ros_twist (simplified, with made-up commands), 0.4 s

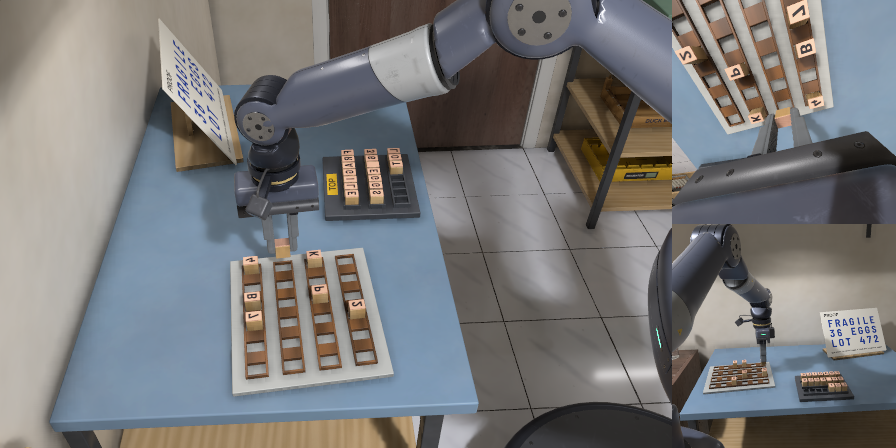R 683 28 64, -1 0 -100, 91 42 0, 21. Camera 406 643 698, 22 -71 -67, -96 -29 -1

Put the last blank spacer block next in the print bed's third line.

twist: {linear: {x: -0.070, y: -0.146, z: 0.032}, angular: {x: -0.01, y: 0.00, z: -0.05}}
gripper: {position: 0.011}
